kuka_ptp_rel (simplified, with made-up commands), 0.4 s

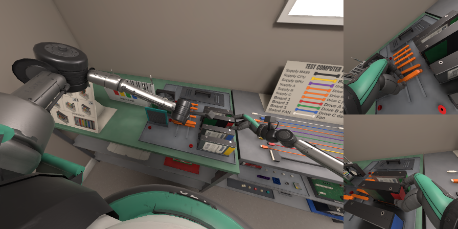R joints 40 61 -67 95 110 -16 12, 497 -159 69, -2 77 -64, 100 2 -1, 20, tips 16 27 125, 25 61 126, 7 62 125, -10 43 56, -22 41 51. L joints 90 34 -115 115 38 -73 106, 440 65 88, 0 0 -100, -99 -14 0, 0, tips 15 -36 124, 16 -58 125, 7 -44 70, -10 -40 62, -21 -39 56. Torso joints 360. Base. Head 17 49. Camera 87 22 563, 61 19 -77, 28 -96 -1

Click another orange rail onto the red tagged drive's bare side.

R: PTP_REL {A1 0.03, A2 0.09, A3 0.13, A4 0.03, A5 0.13, A6 -0.14, A7 -0.04}
R: GRIP(5.4)
L: PTP_REL {A1 6.66, A2 -2.08, A3 7.34, A4 -0.16, A5 11.72, A6 -4.63, A7 -6.41}
L: GRIP(0.0)
L: SET_middle({middle_x 0.1, middle_y -0.2, middle_z -3.3})
L: SET_ring({ring_x 0.2, ring_y 0.2, ring_z -3.4})
L: SET_little({little_x -0.7, little_y -0.2, little_z -2.0})
SET_torso({t1 -1.2})
